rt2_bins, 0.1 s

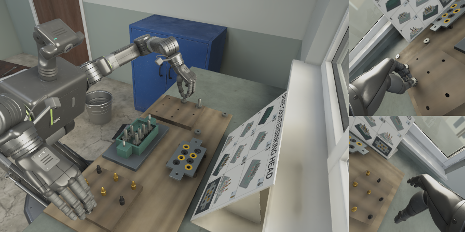R 550 -352 166, 0 0 -100, 100 -1 0, 96, tips 15 -12 123, 21 106 124, 4 106 125, -13 107 122, -28 104 102. L 559 308 75, 0 0 -100, -99 12 0, 3, tips 15 -38 124, 24 -58 125, 6 -54 125, -10 -40 63, -21 -39 57. Base. Camera 875 -550 633, -31 74 -60, 91 42 5

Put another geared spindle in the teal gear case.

0 128 128 128 128 128 128 0 128 128 128 128 128 128 128 128 128 128 128 128 128 128 128 128 128 137 128 128 128 255 128 128 128 128 128 128 128 128 128 128 127 127 128 127 127 128 128 128
